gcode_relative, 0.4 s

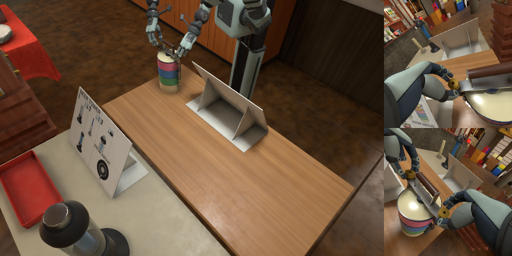R 526 -2 256, -22 30 -93, 80 60 1, 32, tips 13 17 104, 20 62 105, 5 62 106, -8 34 55. L 475 142 255, 28 -25 -93, -70 -72 -2, 32, tips 12 -17 105, 20 -62 106, 5 -61 106, -8 -34 55. Base. Camera 929 1106 979, -31 -55 -77, -89 46 2

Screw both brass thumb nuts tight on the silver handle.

T1 G91 G1 X1.0 Y0.0 Z-0.8 A-0.1 B-0.1 C32.1 S32.7
T2 G91 G1 X-0.3 Y-2.8 Z1.2 A0.2 B-0.5 C32.0 S31.9
